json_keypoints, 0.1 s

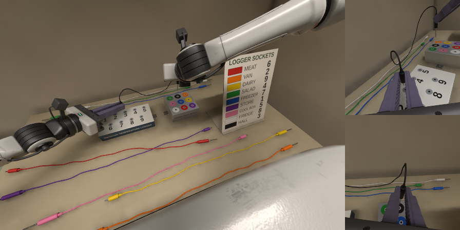R 561 -202 1021, 76 -19 -62, -24 -97 0, 12. L 560 66 940, 58 -74 -34, -79 -61 0, 12. Base. Camera 143 -26 1303, 61 -22 -76, -34 -94 0
{"right": {"points": [469.8, -179.6, 1094.7, 565.1, -187.0, 1020.5, 557.5, -217.7, 1020.5]}, "left": {"points": [490.5, 155.2, 980.4, 547.4, 56.5, 939.4, 572.4, 76.0, 939.6]}, "base": [0.0, 0.0, 0.000]}

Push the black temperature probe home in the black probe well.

{"right": {"points": [469.9, -178.4, 1073.4, 563.9, -192.4, 999.5, 558.8, -212.1, 999.5]}, "left": {"points": [490.5, 155.2, 980.7, 551.9, 60.0, 939.7, 567.7, 72.3, 939.8]}, "base": [-0.1, 0.0, 0.000]}
